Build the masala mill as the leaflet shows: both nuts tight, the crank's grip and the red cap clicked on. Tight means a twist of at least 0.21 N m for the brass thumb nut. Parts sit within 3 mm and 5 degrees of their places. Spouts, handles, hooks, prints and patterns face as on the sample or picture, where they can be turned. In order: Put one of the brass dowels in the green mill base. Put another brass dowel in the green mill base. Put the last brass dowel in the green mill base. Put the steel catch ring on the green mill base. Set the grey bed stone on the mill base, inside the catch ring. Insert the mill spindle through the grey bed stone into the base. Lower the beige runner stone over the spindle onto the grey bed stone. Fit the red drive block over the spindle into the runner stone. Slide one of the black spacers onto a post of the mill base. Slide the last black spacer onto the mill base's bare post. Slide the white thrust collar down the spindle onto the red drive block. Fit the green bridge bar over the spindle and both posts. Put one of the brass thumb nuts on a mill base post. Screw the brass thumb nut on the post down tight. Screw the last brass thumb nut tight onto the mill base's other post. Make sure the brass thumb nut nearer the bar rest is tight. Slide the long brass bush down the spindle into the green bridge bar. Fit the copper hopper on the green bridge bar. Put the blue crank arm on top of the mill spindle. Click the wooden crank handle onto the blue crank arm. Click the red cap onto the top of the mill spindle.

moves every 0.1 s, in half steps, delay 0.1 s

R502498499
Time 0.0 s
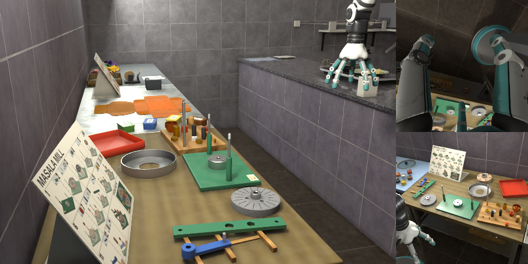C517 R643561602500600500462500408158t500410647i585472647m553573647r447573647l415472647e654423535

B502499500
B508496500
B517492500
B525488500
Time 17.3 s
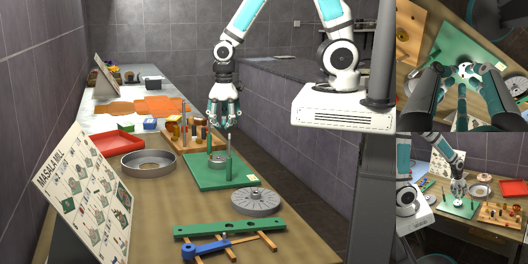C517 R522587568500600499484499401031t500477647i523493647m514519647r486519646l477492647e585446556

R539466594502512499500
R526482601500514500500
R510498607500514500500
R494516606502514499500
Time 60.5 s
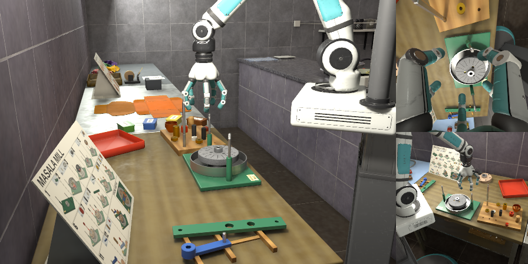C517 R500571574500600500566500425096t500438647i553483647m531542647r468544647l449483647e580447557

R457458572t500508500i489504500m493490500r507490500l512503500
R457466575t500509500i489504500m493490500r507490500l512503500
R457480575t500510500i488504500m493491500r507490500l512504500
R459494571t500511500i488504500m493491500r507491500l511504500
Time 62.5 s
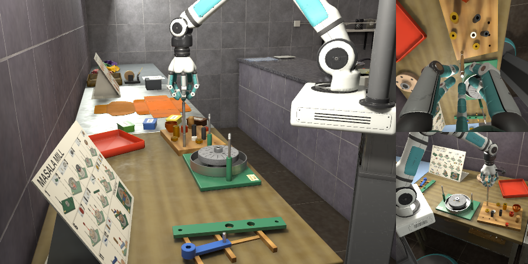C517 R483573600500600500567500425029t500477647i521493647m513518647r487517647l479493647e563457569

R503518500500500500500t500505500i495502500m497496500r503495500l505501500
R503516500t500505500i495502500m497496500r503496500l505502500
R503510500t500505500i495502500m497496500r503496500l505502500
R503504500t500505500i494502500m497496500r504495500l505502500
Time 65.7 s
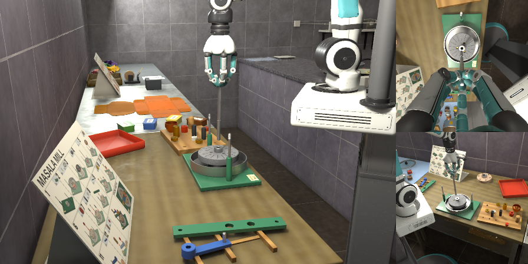C517 R515550550500600499574499432004t500490646i509497647m505508647r494508647l490497647e606442551

R501498502
hold
hold
hold
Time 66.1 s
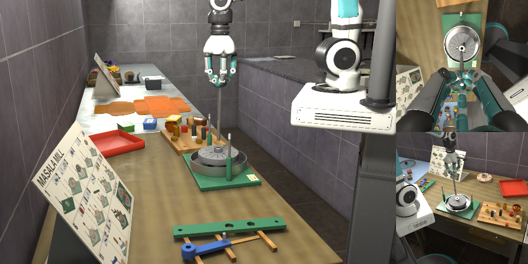C517 R515550550500600499574499432004t500490646i509497647m506508647r494508647l490497647e606442551

R501510507
R500522513499500498500
R500528516
R498526514499502498500
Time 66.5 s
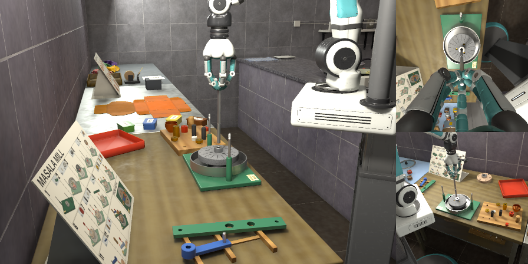C517 R514555552501600499574498432004t500490646i509497647m506508647r494508647l490497647e603442551

R501522507
R502516503m476465458r526463455
hold
R501500502
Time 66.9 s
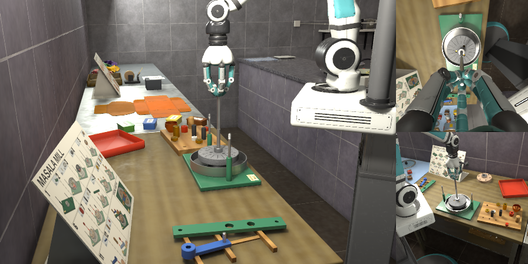C517 R514559553502600498573498432004t500490646i509497647m506508647r494508647l490497647e600443551

hold
hold
R504510502
R504526502
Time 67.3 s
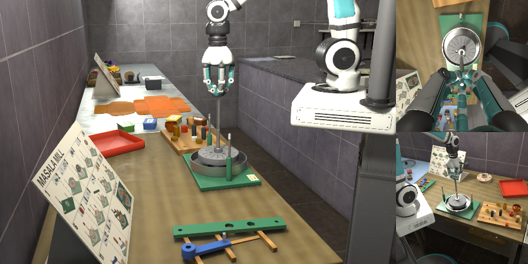C517 R514560553502600498573498432004t500490646i509497647m506508647r494508647l490497647e599443551

R501544502
R501552502
R503546500
R504530502
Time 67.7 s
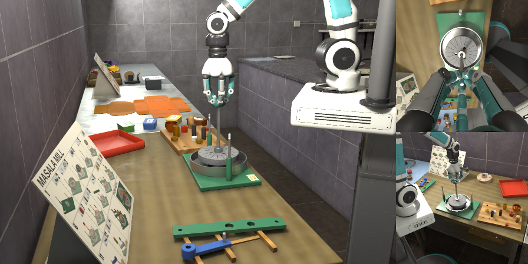C517 R514570553502600498573498432004t500490646i509497647m506508647r494508647l490497647e592444551

R504514502
hold
Rt500530476r526463454l541512458
hold
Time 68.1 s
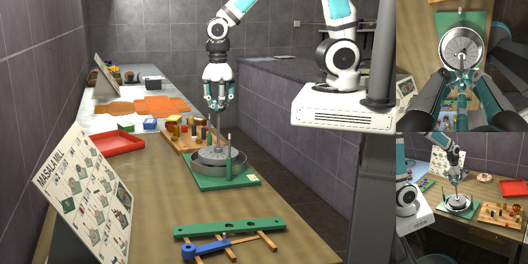C517 R514572553501600498573498432005t500489646i510496647m506508647r494508647l490496647e591444551

Rt500524483i466511471m481471470r521469468l534510471
Rt500509495i487504492m492489492r508488491l513504492
Rt500499500i499500500m500501500r500500501l500501500
Ri501500500r500501500l499500500
R501500502t500500499m500500499r500500499
Rt500500499i500500499m500500499r500500499l500500499
Rt500498499i502500499m501501499r499501499l498499499
R504498502t500493500i507498499m504505500r496506499l494498499
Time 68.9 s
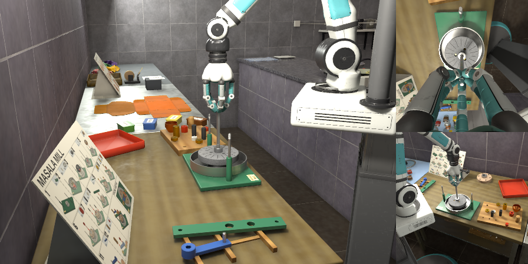C517 R514572553502600498573498432010t500487646i512496647m507510647r492510647l487496647e591444551

R504494502t500492500i508498499r496505499l493498499
R503484500t500495501i505498500m503504500r497504500l495499500
R501474502t500500501l498499500
R503470500
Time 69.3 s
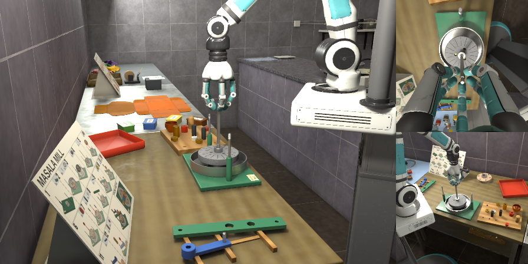C517 R514569553501600498573498432022t500480647i518494647m511515647r489515646l482494646e593443551

R504474502i499500500
R501484502
R501494502
hold
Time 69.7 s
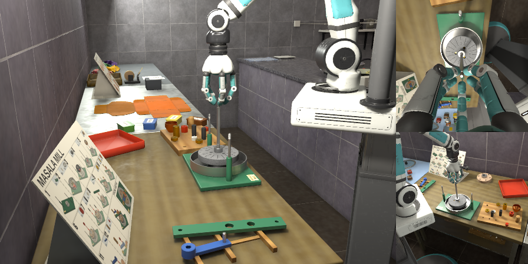C517 R514566553501600498573498432021t500482647i518494647m511515647r489515647l482494646e596443551

hold
hold
Rt500496501i505499502m502503501r498503501l495499502
Rt500479506i525492507m512517506r488517506l473491508
Rt500454506i559481503m527537506r473537506l446483505
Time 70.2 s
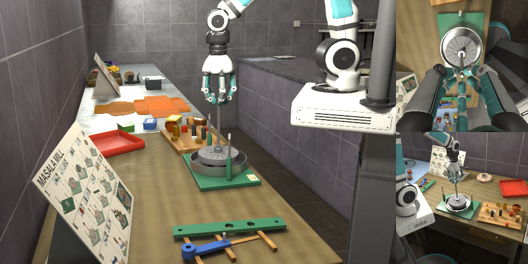C517 R514566553502600498573498432031t500476649i524492649m514519648r486519648l475492649e596443551

Rt500439500i576475490m534547501r466547501l426476491
Rt500451494i564479483m531543494r469543494l433479480
Rt500469493i544486478m520527493l457486480
Ri521493486
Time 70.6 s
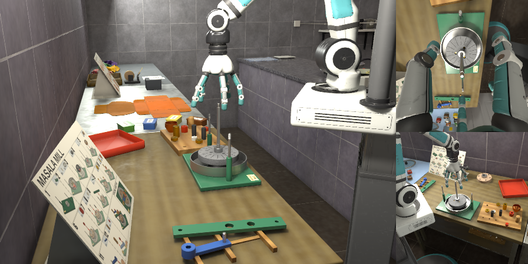C517 R514566553502600498573498432153t500414648i601467639m549568649r451568649l398467638e596443551

Rt500495498i510497491r496505498
Ri506498495l496499497
R495498497t500505500m498498500r502497500l493498493
R481496489501498502500t500508500m496495500r505493500
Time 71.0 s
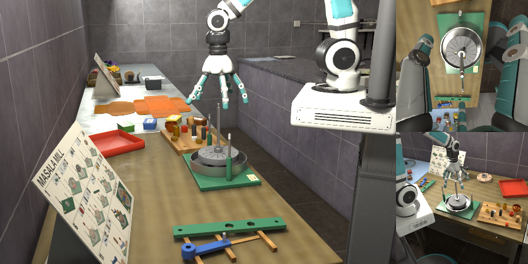C517 R514566552501600498573498432158t500410647i612464630m552572647r448572647l392465633e595443551

R460496478501498504500t500511500m494492500r507491500
R437496465499498506500t500511500m494491500r506491500
R418498457501498507500t500509500m494492500r506492500
R407500456501498507500t500507500m494492500r506492500
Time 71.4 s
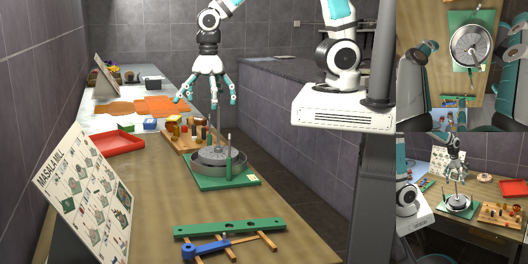C517 R500565545498600499574501433136t500424647i613463629m545562647r456561647l388464629e586445550

R402502460501498507500t500505500m494492500r507491500
R402504465500498510500t500505500m494492500r506492500
R401508471500498510500t500506500m498497500r503497500
R400512477500496510500t500507500m498497500r502498500
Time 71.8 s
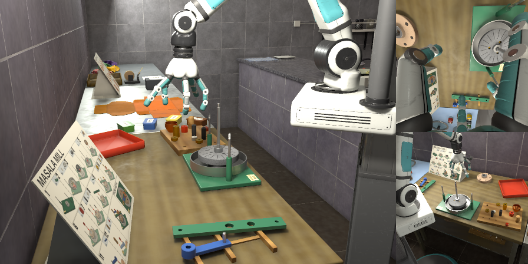C517 R478567537493600500575505434117t500431647i613463629m539553647r462552647l387464629e570451546

R400518482500496510500t500499500r502497500
R399522488500498510500t500511500i497501503m491488499r509487499l501500502
R400528492500498510500t500499500i500500499m499499500r500499500l500500501
R400534499500498510500t500503500m500501500
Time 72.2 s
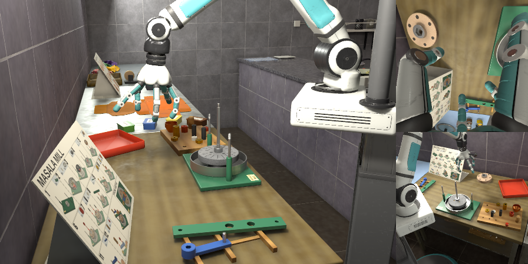C517 R455572533487599500576510436101t500438647i612464630m534547647r467545646l387463629e553462544

R402538505500498510500i501500499m503504500
R405542511500498510500i504499496r498503500
R407546514500498510500i504499496
R411552516501498507500
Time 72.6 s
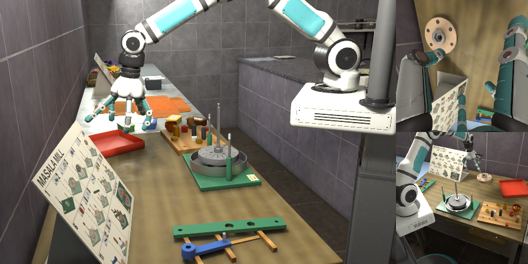C517 R434581534481598500577515437109t500437647i611464631m537551647r463550647l387464629e538478544

R416560520501498507500
R422566523499498508500i502499498
R430570524499498508500
R443572522501498507500
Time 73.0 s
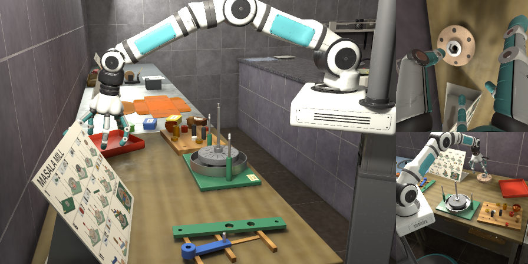C517 R416596538478597500577517439109t500437647i610464632m537551647r463550647l387464629e526500545

R461566515i503499497
R482548509
R495530507
R501514504500500503500
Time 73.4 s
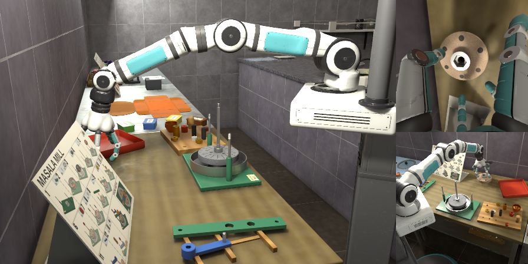C517 R410607539476597500577519439109t500437647i611464631m537551647r463550647l387464629e522514546

R502506503
hold
hold
hold
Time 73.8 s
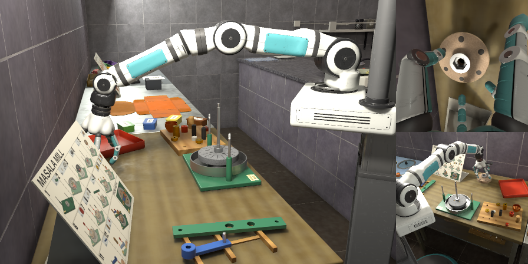C517 R410609540475597500577519439109t500437647i611464631m537551647r463550647l387464629e522514546

hold
hold
hold
R504496502
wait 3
R506508501
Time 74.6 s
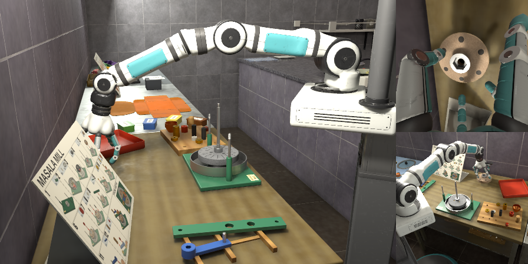C517 R410608540475597500577519439109t500437647i611464631m537551647r463550647l387464629e522514546

R507520502
R507530502
R504532502
R504532502
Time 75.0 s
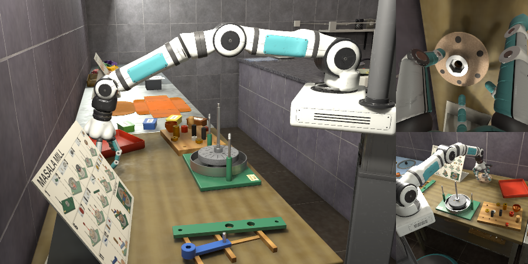C517 R410615540476597500577519439109t500437647i611464631m537551647r463550647l387464629e521517546

R504530502
R503520500
R503512500
R503504500
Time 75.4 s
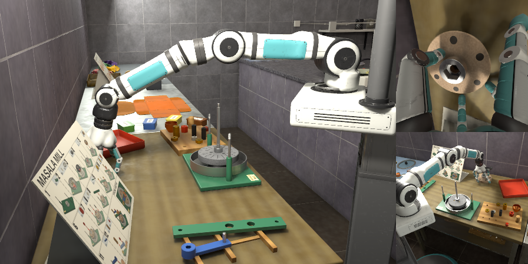C517 R410620540475597500577519439109t500437647i611464631m537551647r463550647l387464629e521522546

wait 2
R504498502t500501500m499499500r501499500
Rt500504500m497496500r503496500
Rt500508500m495493500r505493500
Rt500510500m494491500r506491500
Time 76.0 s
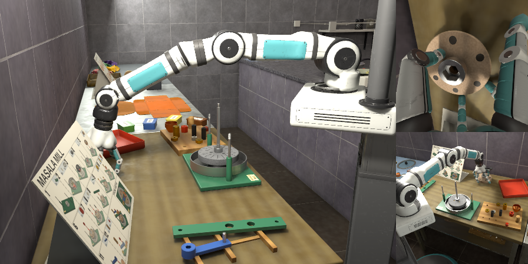C517 R410621540475597500577519439105t500439647i611464631m535549647r465548647l387464629e521522546

Rt500510500m493491500r507491500
Rt500506499i501500499m497496499r504495499
Rt500521496i499500501m489486497r511485497l503501502
Rt500534489i496501503m482476492r518475492l506502505
Rt500538487i494502505m480473490r520472490l506502505
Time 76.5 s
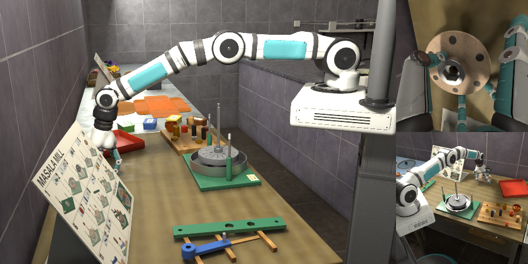C517 R410621540476597500577519439095t500444647i610464632m532545647r467545647l389464631e521522546

Rt500539487i493502505m480471490r522470489l506502505
R503494500i494502505l506502505
R506480501i494502504l506502505
R510460500501502502500i494502504l506502504
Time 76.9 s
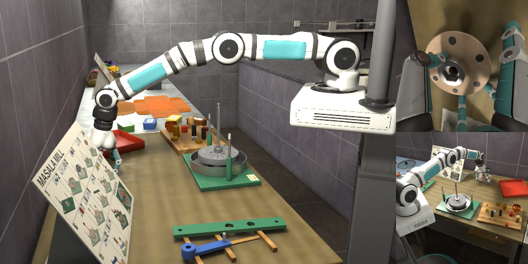C517 R410621540476597499577519439094t500445647i603466638m531544646r467545647l396467637e521521546

R523428500501506504500t500538487m479471490r521469489l506502504
R537396502501512504500i495502503r520469490
R557374504501516504500i495502503l505501503
R571384503501520504500
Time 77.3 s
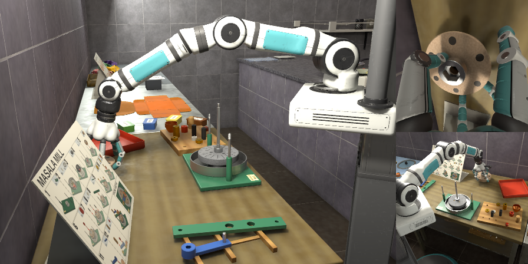C517 R416608540476597501573518434094t500445647i597468642m532545647r468546647l402469641e526499546

R576394503502522503500i496501502
R579406504501524502500
R582410504501526502500
R585412504501526502500i497501501l501501500
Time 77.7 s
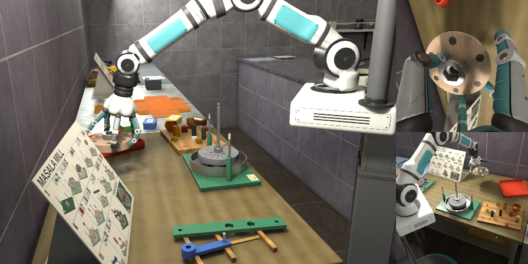C517 R433589541476597505560519422094t500445647i592470644m532545647r468546647l406469643e540476545

R588414502501526502500
R591418502502528503500l501501501
R592422504502528503500l503501501
R593424506501528502500
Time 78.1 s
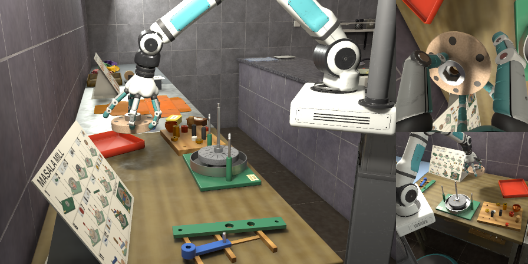C517 R452575542477597509543519412094t500445647i589471645m532545647r468546647l407470644e557459545

R595426504501528502500l501500500
R596428503501530502500l502500501
R596428503504530502500
R598432505504530502500
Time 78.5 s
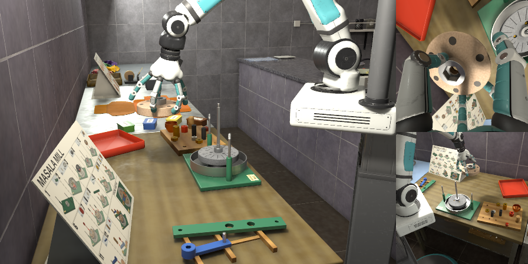C517 R472562543479597513523518404094t500445647i589471645m532545647r468546647l410471645e576449546

R599436503503530500500
R602442504503532500500
R603448505503532500500
R605460507503532500500
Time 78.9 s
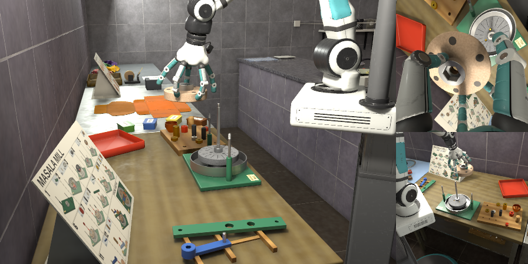C517 R494552545482597518500518402094t500445647i589471645m532545647r468546647l411471645e597443549

R595482504503528500500
R581504503503524500500
R550518502503516500500
R524522501
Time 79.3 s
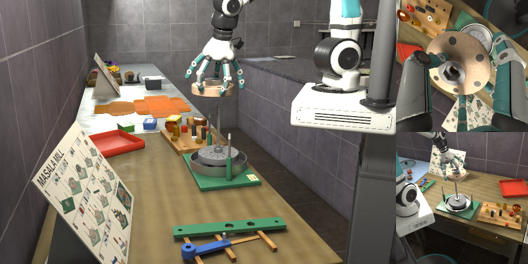C517 R513552546486597521480518404094t500445647i589471645m532545647r468546647l411471646e609442551

R507512499503502500500
R503502500
hold
hold
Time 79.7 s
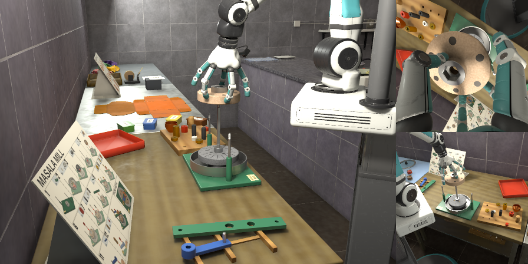C517 R514557546486597521478518404094t500445647i589471645m532545647r468546647l411471646e608442551

hold
hold
R503498500504502499500
R504510502506504498500
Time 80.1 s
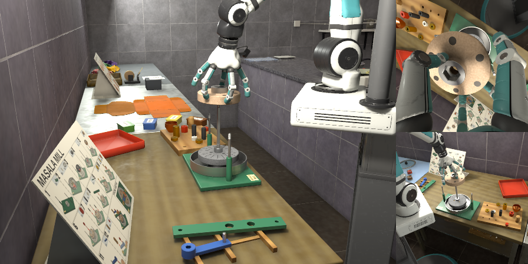C517 R514557546486597521478518404094t500445647i589471645m532545647r468546647l411471646e607442550

R504528502506502498500
R504542502
R504558502
R504566502
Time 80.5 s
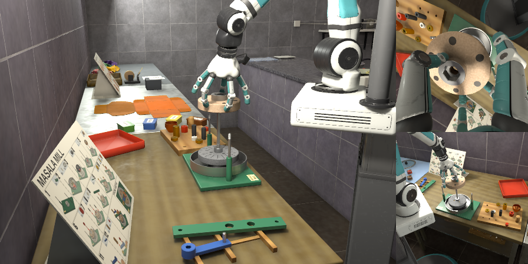C517 R514567546487596523477520405094t500445647i589471645m532545647r468546647l411471646e598443548

R506570501
R506568501
R503564500
R504560502
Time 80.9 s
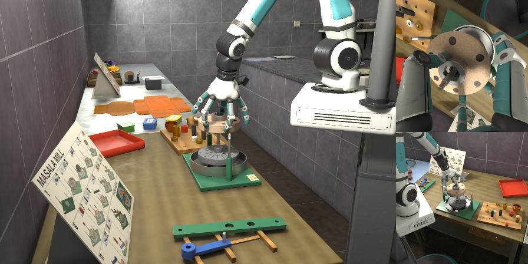C517 R514585547487596523477520405094t500445647i589471645m532545647r468546647l411471646e584446545

R506544501
R506524501
R504506499
R504496499
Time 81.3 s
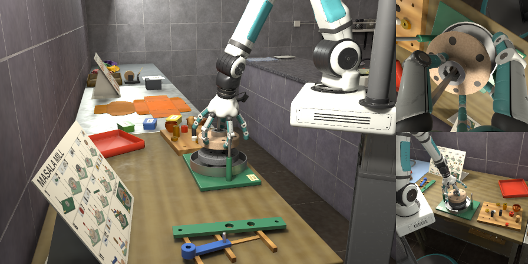C517 R514596547487597523477520405094t500446647i589471645m532545647r468546647l411471646e575449544

hold
R503488500
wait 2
R502492499
R500498497
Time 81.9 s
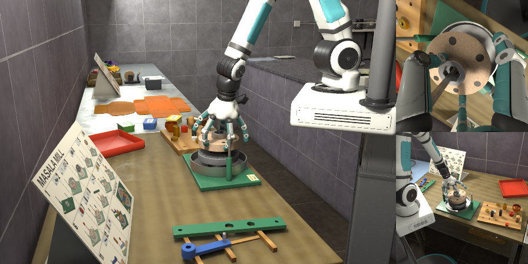C517 R514597547487596523477520405094t500446647i589471645m532545647r468546647l411471646e575449544

R502504499500502500500
R503506500
hold
hold
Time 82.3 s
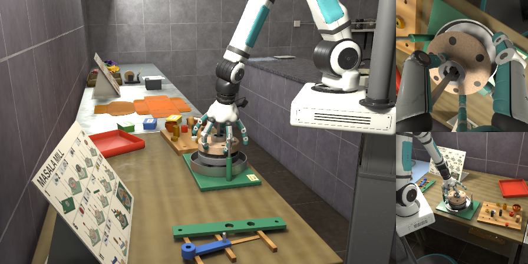C517 R514600547488597522476518405094t500446647i589471645m532545647r468546647l411471646e572451543

R504486499
hold
R503488500504500499500
R503494500
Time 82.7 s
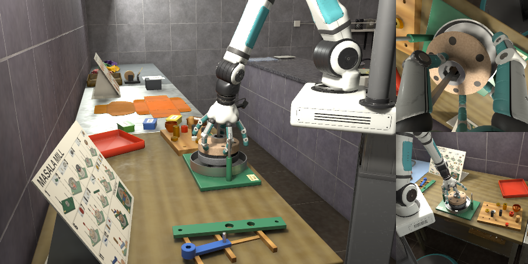C517 R514600546488597522476519405094t500446647i589471645m532545647r468546647l411471646e572451543

R503500500504500499500
R503500500
R503498500
R503494500
